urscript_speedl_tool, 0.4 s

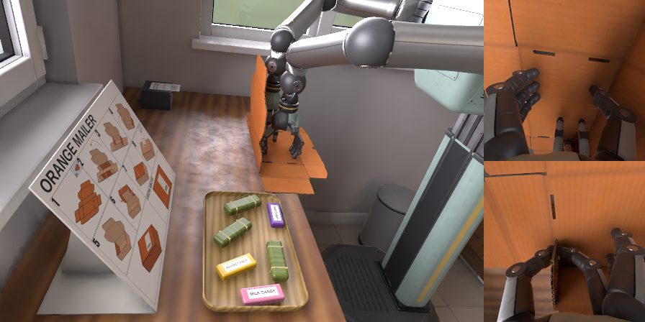R 148 513 1097, -1 100 1, 12 1 -99, 0, tips 0 -21 143, 23 78 145, 0 -7 140, -23 78 145. L 188 516 939, 1 100 1, -99 1 -13, 80, tips 0 50 145, 23 -47 147, 0 -48 147, -23 -48 146. Base. Camera 1336, 6 52 85, 99 -12 0

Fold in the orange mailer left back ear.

speedl(in_tool([0.002, -0.004, -0.015, 0.15, 0.01, 0.07]), a=5) # right
rq_move(255) # right
set_thumb([0.000, 0.000, 0.000]) # right
set_index([0.000, 0.000, 0.000]) # right
set_middle([0.000, 0.000, 0.000]) # right
set_ring([0.000, 0.000, 0.000]) # right
speedl(in_tool([-0.001, 0.000, 0.000, 0.00, 0.00, 0.00]), a=5) # left
rq_move(90) # left
set_thumb([0.000, 0.000, 0.000]) # left
set_index([0.000, 0.000, 0.000]) # left
set_middle([0.000, 0.000, 0.000]) # left
set_ring([0.000, 0.000, 0.000]) # left
set_base([0.001, 0.000, 0.002])
